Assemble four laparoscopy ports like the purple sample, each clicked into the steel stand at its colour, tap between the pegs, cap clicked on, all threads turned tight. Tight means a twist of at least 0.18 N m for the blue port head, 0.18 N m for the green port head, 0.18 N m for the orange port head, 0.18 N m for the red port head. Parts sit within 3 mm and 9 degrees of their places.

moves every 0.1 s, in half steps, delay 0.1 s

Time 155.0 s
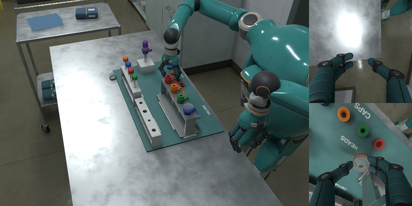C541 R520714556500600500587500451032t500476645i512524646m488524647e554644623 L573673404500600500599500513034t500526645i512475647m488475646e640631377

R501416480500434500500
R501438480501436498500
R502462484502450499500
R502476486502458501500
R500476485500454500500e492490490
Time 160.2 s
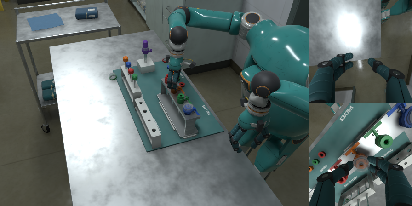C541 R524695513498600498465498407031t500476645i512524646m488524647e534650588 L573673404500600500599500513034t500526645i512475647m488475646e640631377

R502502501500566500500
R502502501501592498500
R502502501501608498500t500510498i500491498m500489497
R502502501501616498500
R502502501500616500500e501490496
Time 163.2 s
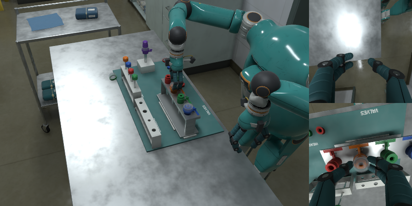C541 R523696513499600498520498402031t500475646i512524646m488524647e535642588 L573673403500600500599500513034t500526645i512475647m488475646e640631377

hold
hold
R499502502500496500500t500508497i500494498m500492497
R499502502500488500500t500503499i500498499m500497499
R499502502500464500500t500499500i500501500m500501500
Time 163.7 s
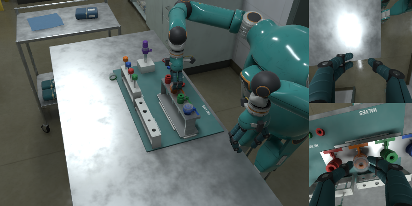C541 R523696513499600498521499402032t500476645i512524646m488524647e535642588 L573673404500600500599500513034t500526645i512475647m488475646e640631377

R500502500500436500500t500498500i500502500m500502500e500498500
R500502500502410501500t500496500i500503500m500503500
R498498499502392501500t500495500i500504500m500504500
R499498498502386501500t500495500m500504500
R499500496501384502500t500497500
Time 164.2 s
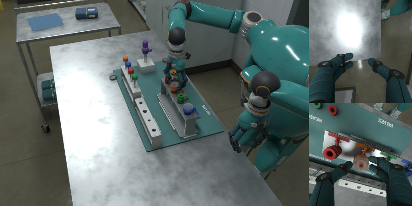C541 R523696514501600499581499442041t500471645i512528646m488529647e535643588 L573673404500600500599500513034t500526645i512475647m488475646e640631377

R501500498501384502500i500501500m500501500
R501498498501384502500
R501498498499384502500
R501500498500384500500
R500502500502384501500
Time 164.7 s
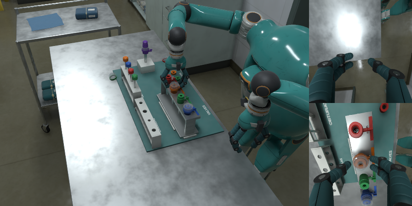C541 R523696513500600500590500544044t500469645i512530646m488530647e534645587 L573673404500600500599500513034t500526645i512475647m488475646e640631377

R500500500499384502500e500500500
R502500499499384502500
R502500499500384500500
R502500501500384500500
R500500500500384500500
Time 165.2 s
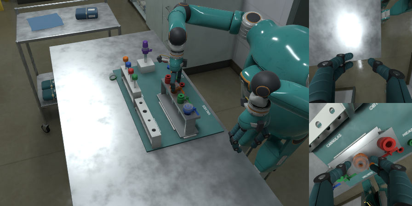C541 R524696513500600500504500600044t500469645i512530646m488530647e534646587 L573673404500600500599500513034t500526645i512475647m488475646e640631377

R502500501501384502500
R502500501499384502500
R502500501500384500500
R499502502502384501500
R499500502500382500500
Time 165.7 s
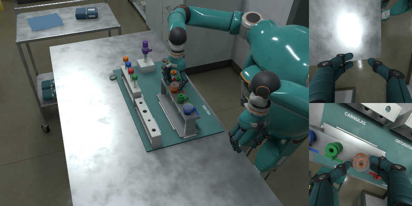C541 R524696513500600500414500551044t500469645i512530646m488530647e534648586 L573673404500600500599500513034t500526645i512475647m488475646e640631377

R499500502500384500500e501498502
R499500502499384502500
R500500500499384502500
R499502502502384501500
R499500502502386501500
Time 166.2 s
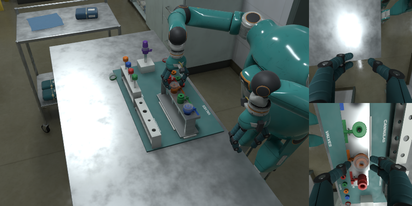C541 R524696513500600500414500449044t500469645i512530646m488530647e534649587 L573673404500600500599500513034t500526645i512475647m488475646e640631377

R500500500500400500500
R500500500500420500500t500504500i500496500m500495500
R498500499500452500500t500512500i500489500m500488500
R498500499500484500500t500503499i500497499m500497499
R500500500500526500500t500506498i500495499m500495498
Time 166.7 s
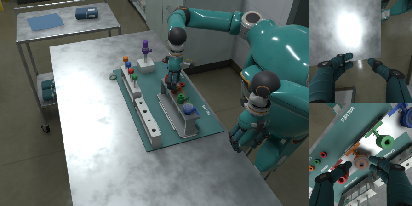C541 R524696513500600500468500405034t500474646i512525647m488525647e534650586 L573673404500600500599500513034t500526645i512475647m488475646e640631377

R502500501500562500500t500509496i500493497m500493497
R502500501500590500500t500510497m500492498
R502500501500608500500t500510497i500491498m500490498
R500500500500616500500t500510498e501490502
R500500500500618500500
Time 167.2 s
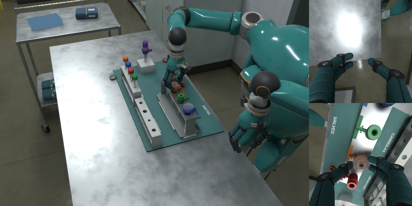C541 R524696513500600500413500450033t500475644i512525646m488525646e534649586 L573673404500600500599500513034t500526645i512475647m488475646e640631377

R500500500499618498500
R500500500499618498500
R500500500500618500500
R500500500500618500500
R500500500500618500500
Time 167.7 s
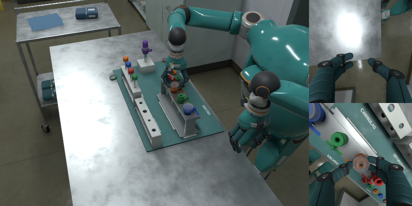C541 R524696513500600500415500553033t500475645i512524646m488525646e534648586 L573673403500600500599500513034t500526645i512475647m488475646e640631377

R500500500501618498500e499488502
R500500500501618498500
R500500500500618500500
R500500500500618500500
R500500500498618499500
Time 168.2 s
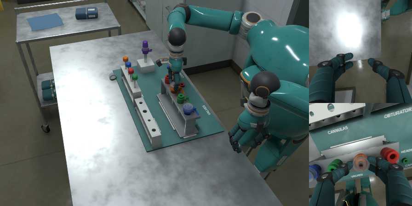C541 R523696513500600500508500600033t500475645i512524646m488524646e534646586 L573673404500600500599500513034t500526645i512475647m488475646e640631377

R500500500498618499500
R500500500500618500500
R500500500501618498500
R499500502501618498500
R501500502500618500500e503488503
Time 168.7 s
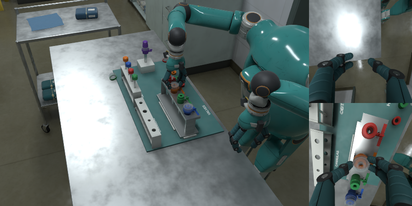C541 R523696513500600500592500539033t500475645i512524646m488524646e534645587 L573673404500600500599500513034t500526645i512475647m488475646e640631377

R502500501500618500500
R502500501500618500500
R499500502499616498500
R499500502498618499500
R502500501500616500500
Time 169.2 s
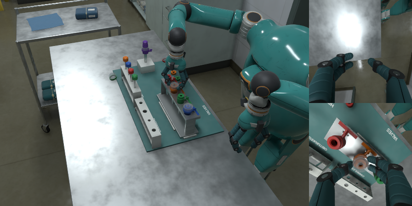C541 R523696513500600500577500437032t500475645i512524646m488524647e535643587 L573673404500600500599500513034t500526645i512475647m488475646e640631377

R502500501501600498500e500488500
R500500500501580498500
R499500502500548500500t500509497i500495499m500493498
Rt500508498m500494499
Rt500507498i500496499
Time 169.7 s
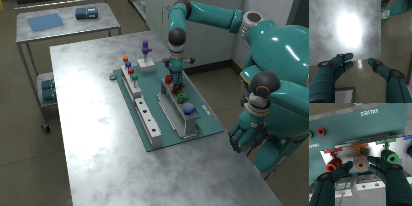C541 R523696513500600500518500402033t500475645i512524646m488525647e535641587 L573673403500600500599500513034t500526645i512475647m488475646e640631377

R500500500i500495499
Rt500505499i500496499m500495499
R500500500500498500500t500502500i500498500m500498500
R500500500500490500500t500499500i500501500m500501500
R500500500500464500500t500498500i500502500m500502500
R500500500500436500500t500497500i500503500m500504500
